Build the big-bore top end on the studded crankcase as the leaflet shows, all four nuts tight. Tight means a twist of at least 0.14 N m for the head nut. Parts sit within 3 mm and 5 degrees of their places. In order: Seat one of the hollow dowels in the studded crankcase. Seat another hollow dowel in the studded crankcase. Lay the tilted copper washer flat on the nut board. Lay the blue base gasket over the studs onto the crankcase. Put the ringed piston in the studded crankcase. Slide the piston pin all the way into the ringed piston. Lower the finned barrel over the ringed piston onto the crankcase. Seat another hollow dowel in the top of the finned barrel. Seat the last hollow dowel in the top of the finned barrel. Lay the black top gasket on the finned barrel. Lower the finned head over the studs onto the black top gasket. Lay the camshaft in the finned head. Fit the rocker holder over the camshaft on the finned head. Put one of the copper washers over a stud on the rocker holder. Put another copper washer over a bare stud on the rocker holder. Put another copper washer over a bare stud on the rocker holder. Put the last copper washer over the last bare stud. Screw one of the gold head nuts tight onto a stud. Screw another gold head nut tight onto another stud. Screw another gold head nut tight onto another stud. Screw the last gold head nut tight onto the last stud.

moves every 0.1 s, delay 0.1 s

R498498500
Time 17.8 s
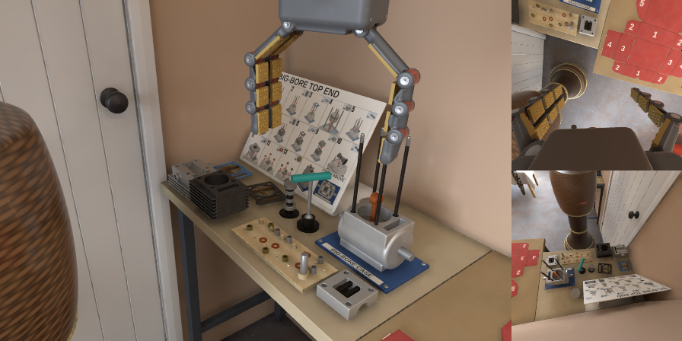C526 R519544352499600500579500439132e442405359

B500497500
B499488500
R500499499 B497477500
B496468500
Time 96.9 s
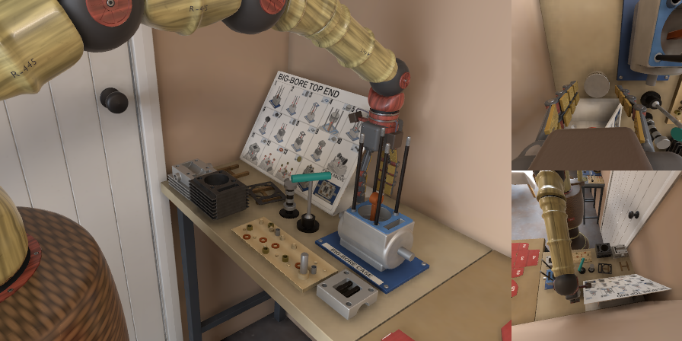C526 R573625471500600500421500439078e499510410

R499513499
R499506499
hold
hold
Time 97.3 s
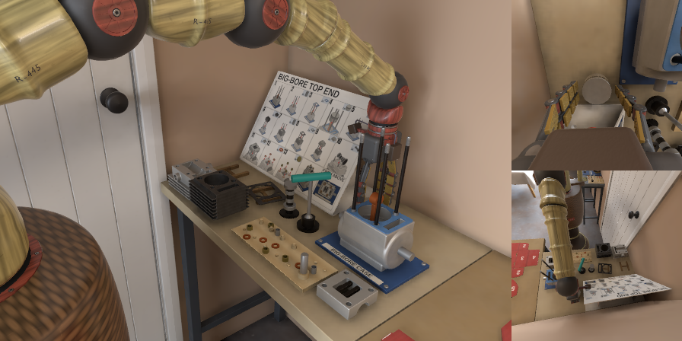C526 R573631471500600500421500439078e499515411

R498498499500499499474
hold
R498498500500500500500
hold
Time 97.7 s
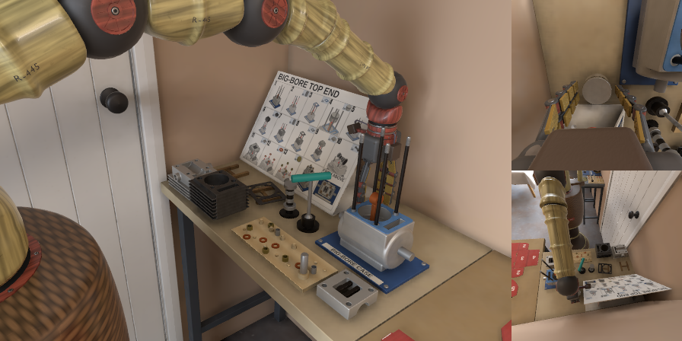C526 R573631471501600500421501438078e499514411

hold
hold
hold
hold
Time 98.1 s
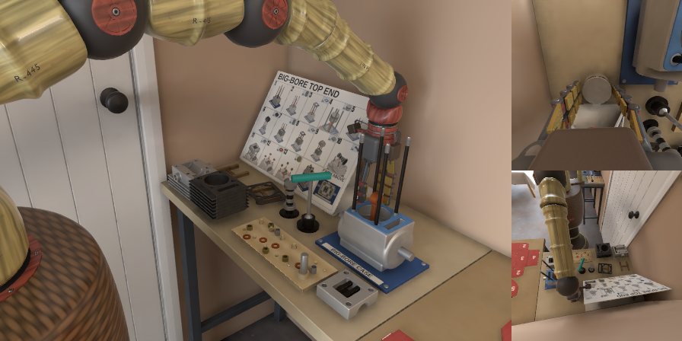C526 R573631471500600500421500438062e499514411

hold
hold
R499498499500500500492
hold
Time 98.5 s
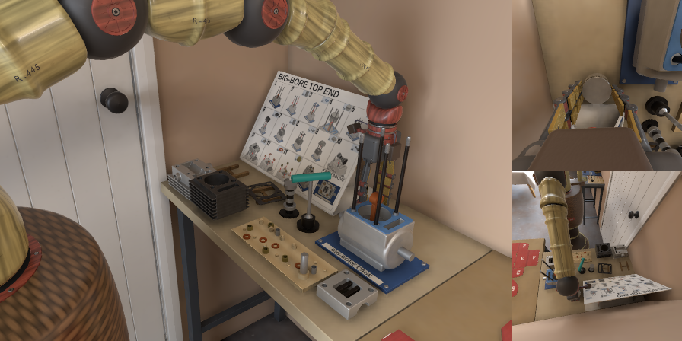C526 R573631471500600500421500438059e499514411

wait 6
R498497498
hold
hold
hold
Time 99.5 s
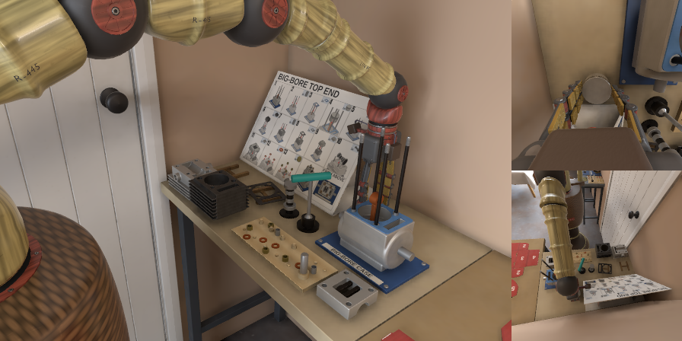C526 R573631471500600500421500438059e499514411

R499486499
R499473499500498500500
R499456500500491500500
R497446499500483500500
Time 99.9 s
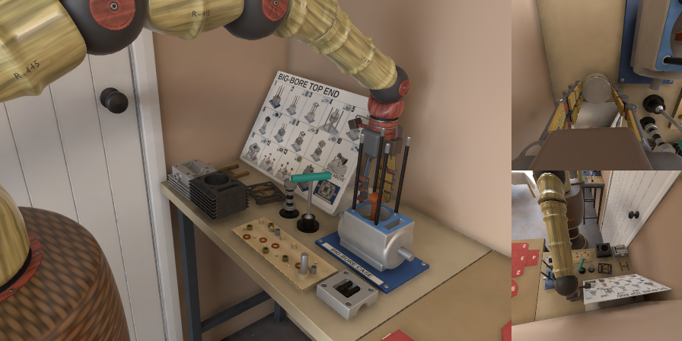C526 R573626471500600500422500438059e499510410

R498437499500476500500
R498435499500472500500
R498434500499471500500
R499433500499470500500
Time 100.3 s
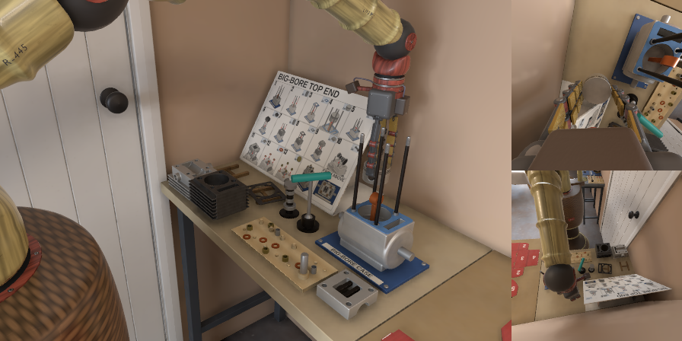C526 R573601471500600501447501415059e495494407

R498433499499470500500
R498434495500471500500
R494438483500471500500
R491446470500471500500
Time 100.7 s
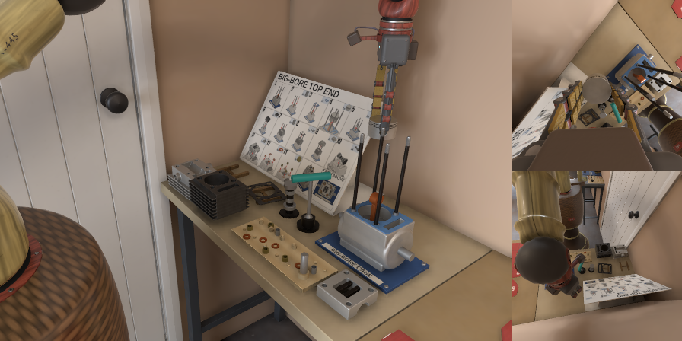C526 R573570469501600501494501400059e490477402

R487462454499471500500
R484479444499471501500
R484492442499472501500
R486498448499475500500
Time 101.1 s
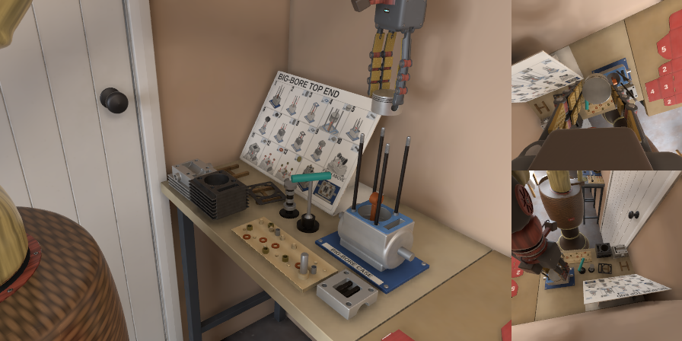C526 R568557452501600501532501405059e484462391

R490505462499482500500
R493509477499489501500
R496507490499495501500
hold
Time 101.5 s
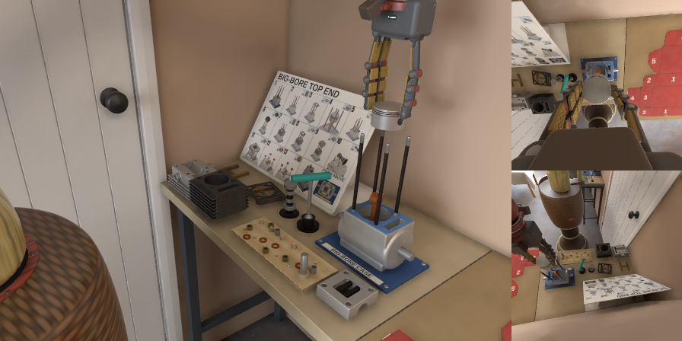C526 R563560434499600501558501419059e479454382

hold
hold
hold
hold
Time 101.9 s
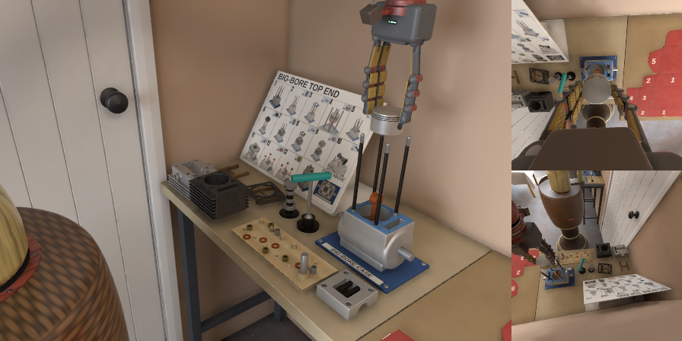C526 R563560434499600500558501419059e479453382

R499511501
R500524501
R499535501
R499538500
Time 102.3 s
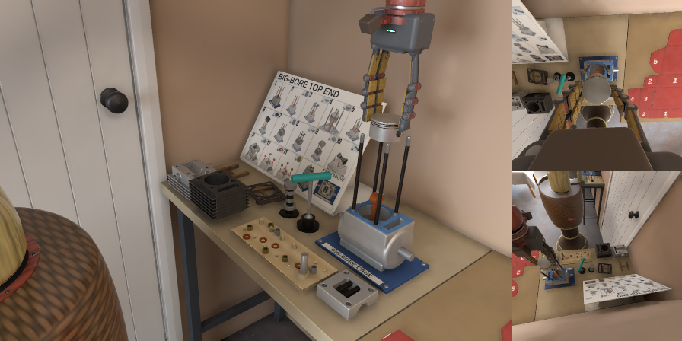C526 R564566434499600500558501419059e481456383

R498541499
R498540499
R498533499
R498525499
